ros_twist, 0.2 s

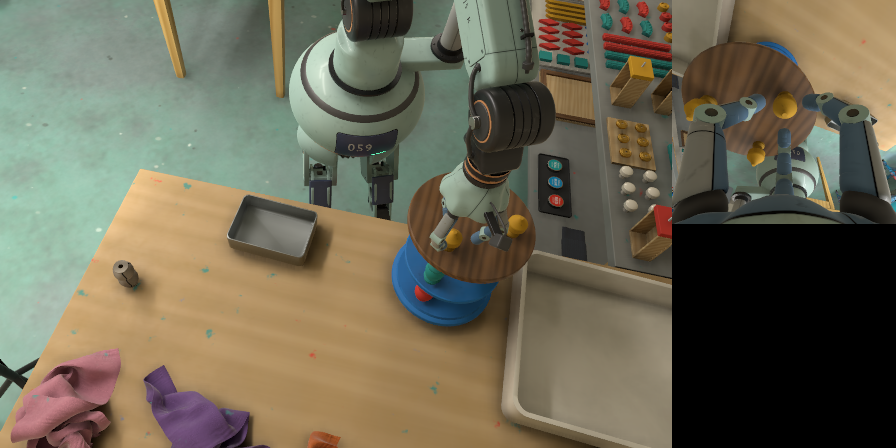R 460 54 299, 1 2 -100, -44 -90 -2, 49, tips 0 -32 147, 28 16 147, -28 17 147. Base. Camera 828 -226 962, -51 12 -85, 13 99 6

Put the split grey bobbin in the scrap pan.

twist: {linear: {x: -0.009, y: -0.043, z: 0.105}, angular: {x: 0.00, y: 0.03, z: -0.09}}
gripper: {position: 0.050}
thumb: {thumb_x: 0.000, thumb_y: 0.000, thumb_z: 0.000}
index: {index_x: 0.000, index_y: 0.000, index_z: 0.000}
middle: {middle_x: 0.000, middle_y: 0.000, middle_z: 0.000}
cmd_vel: {linear: {x: 0.000, y: 0.000}, angular: {z: 0.00}}
